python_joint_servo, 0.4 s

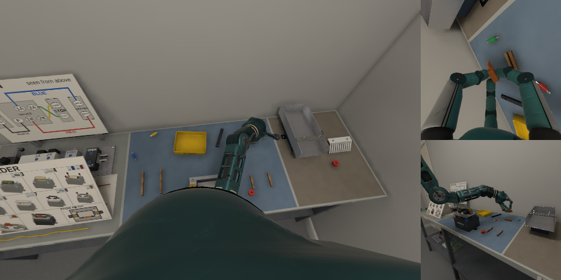R joints 25 12 85 -45 -36 -115, 552 -282 961, 49 -30 -82, -34 80 -49, 12, tips 0 -12 151, 16 9 152, -11 6 151. Torso joints 809. Base. Camera 97 -11 1688, 51 -8 -86, -16 -99 0
arm.servo_j([0.439, 0.211, 1.489, -0.787, -0.636, -1.999])
arm.gripper.move(0.012)
arm.move_thumb(0.000, -0.012, 0.151)
arm.move_index(0.016, 0.009, 0.152)
arm.move_middle(-0.011, 0.006, 0.151)
torso.move(0.809)
base.move(0.000, 0.000, 0.000)

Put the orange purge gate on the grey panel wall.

arm.servo_j([0.424, 0.093, 1.492, -1.558, -0.446, -1.166])
arm.gripper.move(0.000)
arm.move_thumb(0.001, -0.009, 0.150)
arm.move_index(0.006, 0.002, 0.147)
arm.move_middle(-0.006, 0.006, 0.150)
